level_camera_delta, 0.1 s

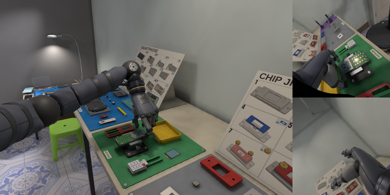R 229 122 -6, 25 -9 96, 87 -41 -27, 96, tips 15 -12 123, 21 106 124, 4 106 125, -13 107 122, -28 104 102. L -13 362 561, 0 100 0, -52 0 86, 29, tips 16 -16 108, 16 -77 108, 6 -43 74, -10 -40 66, -22 -39 59. Camera 406, 0 38 93, 100 -1 0

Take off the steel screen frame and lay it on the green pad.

R500500500 L501508500499499500501t500500499i500499500m500499500r500500500l500500500
